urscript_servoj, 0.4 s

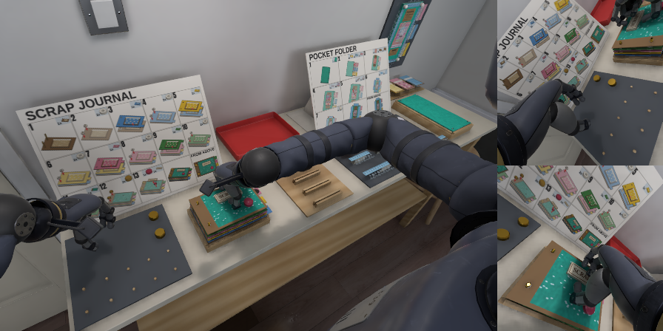R joints 76 20 -88 111 39 -91 89, 501 8 59, 1 0 -100, 100 1 1, 22, tips 17 21 106, 17 72 107, 6 44 74, -10 40 66, -22 39 60. L joints 44 70 -41 112 78 -62 0, 508 300 94, 0 0 -100, -82 57 0, 36, tips 15 -21 125, 24 -72 126, 7 -73 125, -10 -40 66, -21 -39 59. Torso joints 604. Base. Camera 106 206 598, 61 -39 -69, -50 -86 6
servoj([1.3287, 0.3521, -1.5408, 1.9352, 0.6862, -1.5859, 1.5483]) # right
rq_move(197) # right
set_thumb([0.017, 0.021, 0.106]) # right
set_index([0.017, 0.072, 0.107]) # right
set_middle([0.006, 0.044, 0.074]) # right
set_ring([-0.010, 0.040, 0.066]) # right
set_little([-0.022, 0.039, 0.060]) # right
servoj([0.7664, 1.2181, -0.7206, 1.9547, 1.3639, -1.0905, 0.0055]) # left
rq_move(158) # left
set_thumb([0.015, -0.021, 0.125]) # left
set_index([0.024, -0.072, 0.126]) # left
set_middle([0.007, -0.073, 0.125]) # left
set_ring([-0.010, -0.040, 0.066]) # left
set_little([-0.021, -0.039, 0.059]) # left
set_torso([0.604])
set_base([0.000, 0.000, 0.0000])

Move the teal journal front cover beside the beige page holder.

servoj([1.3280, 0.3520, -1.5416, 1.9344, 0.6866, -1.5857, 1.5477]) # right
rq_move(217) # right
set_thumb([0.018, 0.027, 0.106]) # right
set_index([0.017, 0.067, 0.108]) # right
set_little([-0.021, 0.039, 0.060]) # right
rq_move(83) # left
set_thumb([0.015, -0.003, 0.125]) # left
set_index([0.024, -0.091, 0.126]) # left
set_middle([0.007, -0.091, 0.125]) # left
set_base([0.000, 0.000, -0.0002])
